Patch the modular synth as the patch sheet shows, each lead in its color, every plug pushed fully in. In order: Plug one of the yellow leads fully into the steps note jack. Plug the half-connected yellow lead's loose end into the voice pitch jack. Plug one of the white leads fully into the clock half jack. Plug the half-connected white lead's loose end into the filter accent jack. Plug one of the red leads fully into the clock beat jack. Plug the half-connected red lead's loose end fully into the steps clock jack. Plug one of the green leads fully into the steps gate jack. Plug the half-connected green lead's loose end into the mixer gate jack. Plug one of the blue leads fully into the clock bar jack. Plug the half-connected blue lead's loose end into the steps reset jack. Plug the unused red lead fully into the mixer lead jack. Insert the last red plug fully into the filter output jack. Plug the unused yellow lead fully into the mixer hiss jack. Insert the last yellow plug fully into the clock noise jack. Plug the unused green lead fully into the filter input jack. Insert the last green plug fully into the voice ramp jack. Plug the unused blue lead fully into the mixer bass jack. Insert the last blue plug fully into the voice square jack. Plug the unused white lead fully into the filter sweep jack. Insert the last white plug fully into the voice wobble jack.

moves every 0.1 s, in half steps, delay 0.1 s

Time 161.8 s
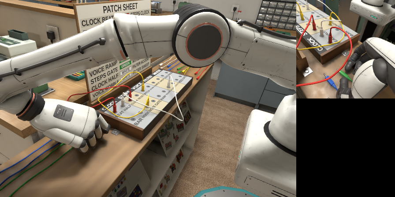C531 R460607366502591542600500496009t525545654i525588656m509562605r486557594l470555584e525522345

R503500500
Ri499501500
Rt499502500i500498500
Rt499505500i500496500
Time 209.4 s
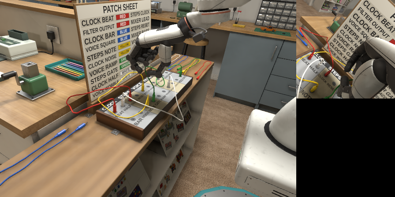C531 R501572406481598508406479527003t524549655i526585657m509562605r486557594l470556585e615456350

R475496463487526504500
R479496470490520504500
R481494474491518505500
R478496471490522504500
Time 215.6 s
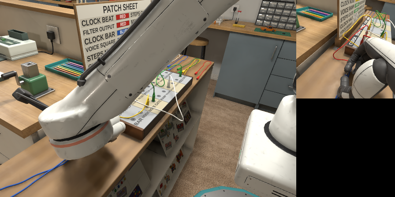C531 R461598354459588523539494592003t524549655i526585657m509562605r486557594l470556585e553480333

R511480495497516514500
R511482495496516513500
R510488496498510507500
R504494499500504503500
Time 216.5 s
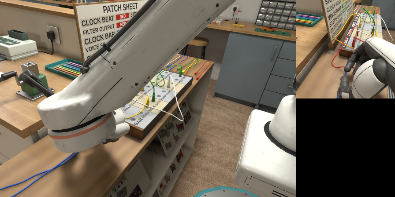C531 R463594353454585526550500587003t524549655i526585657m509562605r486557594l470556585e556477333

R497498494497480497500
R496496493497472497500
R496498490496468499500i500501500
R495498489494464497500
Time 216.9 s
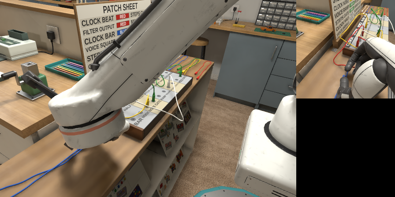C531 R462594351453586519538500593008t524546655i525587657m509562605r486557594l470556585e559475334

R495498489494464497500
R493496490494464497500
R493496490494462497500
R495496491493464498500
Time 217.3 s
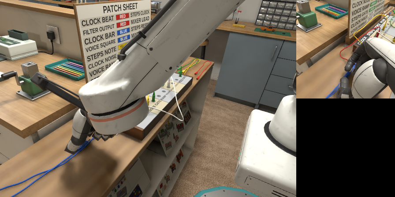C531 R460594348452588502511504599008t524545655i525588657m509562605r486557594l470556585e565470338

R495498491493464498500
R493498493493464498500
R492496494492462500500
R494496497492464500500
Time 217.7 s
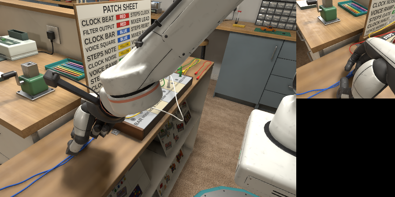C531 R458594344456588482480510597008t524545655i525588657m509562605r486557594l470556585e571465344

R496498499493464501500
R496498499493464501500
R496498499493464501500
R497498497491464503500
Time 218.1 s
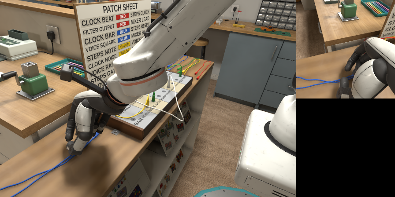C531 R457594342463587468456514589008t524545655i525588657m509562605r486557594l470556585e573464347

R500498494491464503500
R500498492491464503500
R500498489493464504500
R502498487493464504500
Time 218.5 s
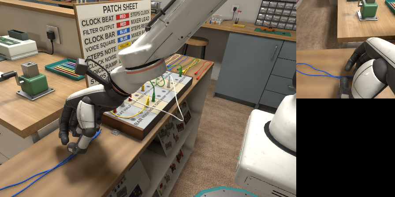C531 R457595339473584453433518572008t524545655i525588657m509562605r486557594l470556585e573464352

R505496485493464504500
R509496483493466504500
R510498482493464504500
R512498478491464503500
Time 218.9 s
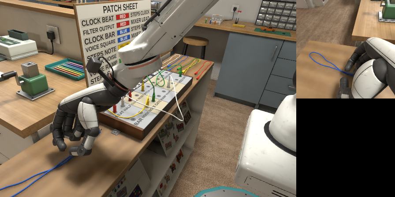C531 R459595334487581443414520547008t524545655i525588657m509562605r486557594l470556585e570465356

R515500478491464503500
R515500478491464505500
R515500478491464505500
R515500478491466505500
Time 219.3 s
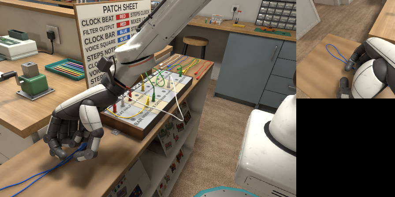C531 R462595329500578437405519524008t524545655i525588657m509562605r486557594l470556585e567467358

R516498476491464505500
R515498478493464507500
R513500479493466507500
R513500479493466507500
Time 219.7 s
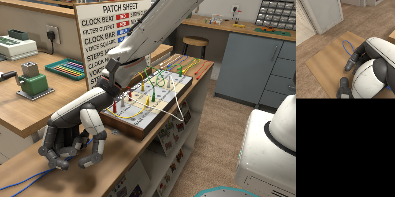C531 R466595323515575435401515495008t524545655i525588657m509562605r486557594l470556585e561470361

R513500479493464507500
R512500480491464508500
R510500482491464508500
R509498483493466510500
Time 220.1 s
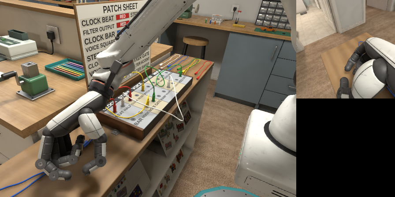C531 R470595318530573438407508465008t524545655i525588657m509562605r486557594l470556585e553477362

R509498483493466510500
R507498485493466510500
R507500487494466511500
R507498490494464511500
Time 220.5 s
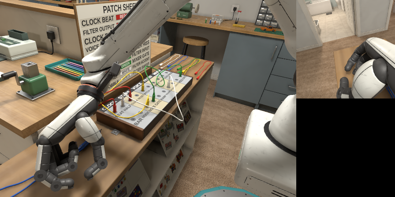C531 R472595315539573444417500444008t524545655i525588657m509562605r486557594l470556585e548482363

R506498494494466511500
R503498497496466513500
R501498501496466513500
R501498507498466513500
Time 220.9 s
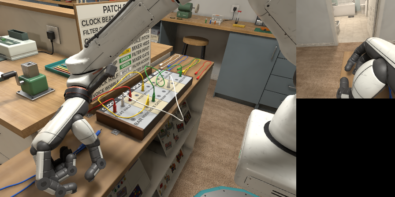C531 R473595314546575453436491424008t524545655i525588657m509562605r486557594l470556585e542488362

R500498511497466514500
R498496516497468514500
R497498520498466513500
R497498523500466514500
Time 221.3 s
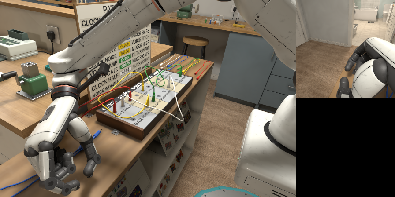C531 R472595318548581465463483409008t524545655i525588657m509562605r486557594l470556585e536497362

R497498523500466514500
R498496524500466514500
R498498524501466513500
R498498527504466513500
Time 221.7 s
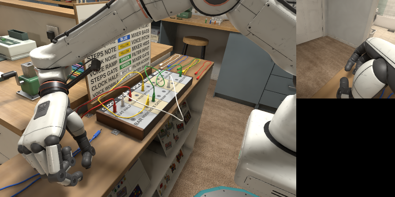C531 R471595324546586478490480402008t524545655i525588657m509562605r486557594l470556585e532503361

R498498530504466513500
R499496531503466511500
R499496534503466511500
R499498531504466510500
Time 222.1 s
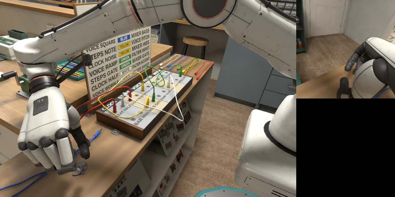C531 R470595330542590490515482403008t524545655i525588657m509562605r486557594l470556585e530507360

R498498532507464510500
R498500532507464510500
R499498534505464509500
R498498535507464507500
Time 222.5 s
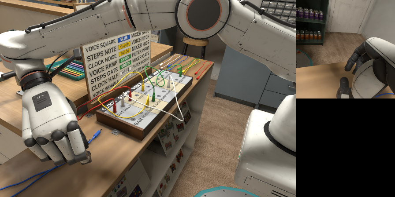C531 R468595338535594503541488410008t524545655i525588657m509562605r486557594l470556585e527512359

R497498534508464506500
R498500535508464506500
R496500537508464506500
R495498535508466503500
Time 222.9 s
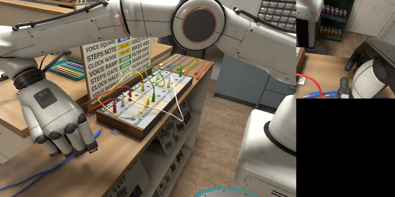C531 R467596347527595516565494424008t524545655i525588657m509562605r486557594l470556585e526517356

R495498532508466500500
R498500527508472500500
R500500520506480500500
R503498511
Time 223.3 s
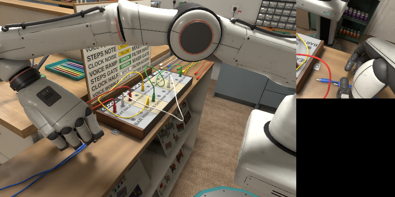C531 R464596355519594527583499444008t524545655i525588657m509562605r486557594l470556585e524522353

R504500501503498500500
hold
hold
R504496501
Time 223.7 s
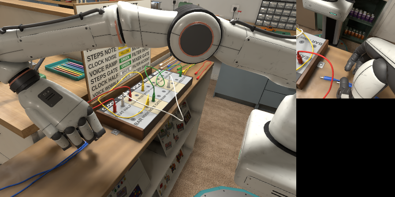C531 R464596356519594529584500446008t524545655i525588657m509562605r486557594l470556585e524522353

hold
R504500504500498500500
R507506510500494500500
R510510513499490501500
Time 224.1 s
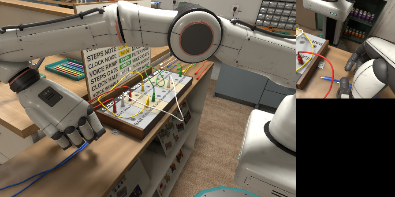C531 R464596356519594529584500446008t524545655i525588657m509562605r486557594l470556585e524522353

R511508514499488501500
R510508516501488501500
R511510517501486501500
R511510517500484503500
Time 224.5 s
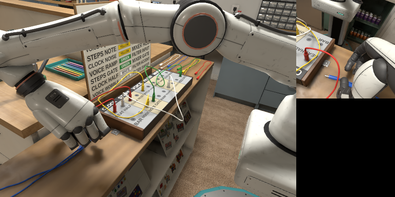C531 R466599359516594530589500454008t524545655i525588657m509562605r486557594l470556585e525518353

R510508516500484503500
R510512513500486500500
R507518510500490500500
R505522509500494500500
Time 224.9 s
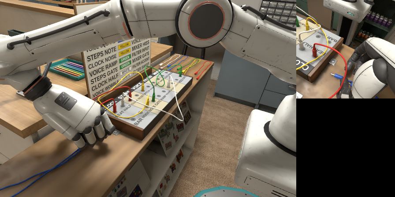C531 R467602363511594532593501464008t524545655i525588657m509562605r486557594l470556585e527514352

R503522506499498499500
R503518503
R503508500500502500500
R503498500
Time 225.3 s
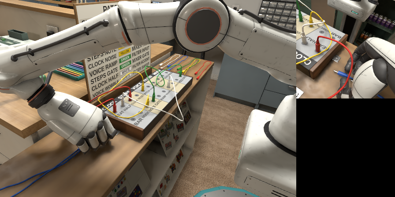C531 R468607364512594532594500467008t524545655i525588657m509562605r486557594l470556585e526516352

hold
hold
Rt500506500i500495500
hold
R504498501i501495500
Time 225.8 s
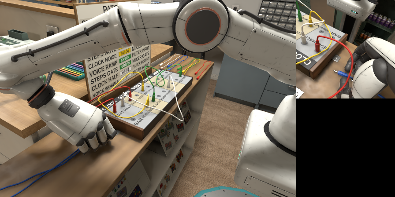C531 R468607364512594532594500466004t524548655i525586657m509562605r486557594l470556585e526516352

Rt500503500i501495500
Rt500502500i501495500
R501498501t500502500i500495500
Rt500499500i500499500
